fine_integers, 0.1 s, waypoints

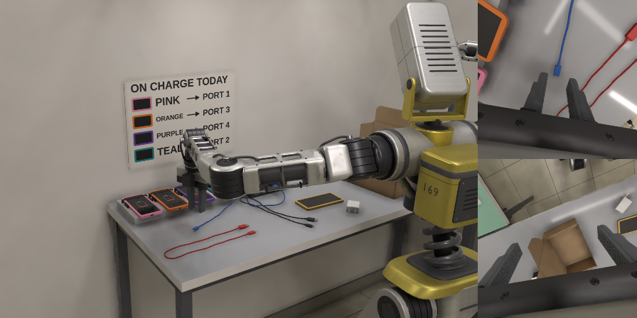R 290 -281 1139, 0 0 -100, 0 100 0, 110. L 430 480 893, 0 -1 -100, -87 -50 0, 29. Base. Camera -833 935 1518, 85 -40 -33, -42 -91 2
28966,-28081,113875,-2,31414,18,11000,42979,47951,89317,27148,-15722,78,2881,0,0,0

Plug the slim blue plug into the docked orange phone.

28989,-28077,113874,2,31411,5,11000,42805,48536,87522,27408,-15347,63,3181,34,-16,-5
